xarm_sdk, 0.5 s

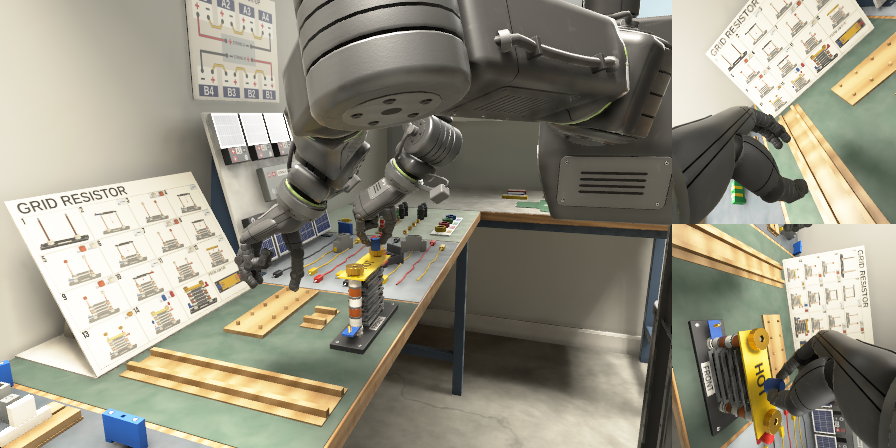R 382 -5 169, 12 -44 -89, 89 44 -10, 5, tips 13 26 104, 13 50 105, 6 37 53, -8 35 48, -18 34 43. L 453 223 163, 0 0 -100, -100 1 0, 46, tips 13 -10 104, 20 -68 105, 6 -69 105, -8 -34 55, -18 -32 50. Base. Camera 133 766 378, 38 -90 -22, -92 -38 -2
right.set_servo_cartesian([382.2, -5.3, 169.2, -173.3, 26.5, 119.3])
right.set_gripper_position(54)
right.move_thumb(12.8, 26.0, 103.9)
right.move_index(13.1, 50.1, 104.9)
right.move_middle(5.8, 37.5, 53.1)
right.move_ring(-8.3, 34.8, 47.7)
right.move_little(-18.1, 34.1, 43.1)
left.set_servo_cartesian([452.9, 223.1, 162.6, 179.9, 0.2, -90.4])
left.set_gripper_position(486)
left.move_thumb(12.8, -9.8, 104.0)
left.move_index(20.1, -68.1, 104.8)
left.move_middle(5.7, -68.8, 105.1)
left.move_ring(-7.9, -33.6, 55.4)
left.move_little(-17.7, -32.4, 50.1)
base.move(0.0, 0.0, 0.0)

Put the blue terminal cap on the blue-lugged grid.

right.set_servo_cartesian([360.0, 97.9, 121.0, -173.5, 25.7, 122.8])
right.set_gripper_position(0)
right.move_thumb(13.9, 38.7, 100.2)
right.move_index(15.2, 38.0, 100.1)
right.move_ring(-8.4, 34.9, 47.5)
right.move_little(-17.8, 34.2, 43.2)
left.set_servo_cartesian([453.2, 222.6, 162.8, 180.0, 0.2, -90.5])
left.set_gripper_position(488)
left.move_thumb(12.5, -9.6, 103.6)
left.move_index(20.1, -68.2, 104.9)
left.move_middle(5.7, -69.1, 105.0)
left.move_little(-17.5, -32.4, 50.2)
base.move(0.0, 0.1, 0.0)
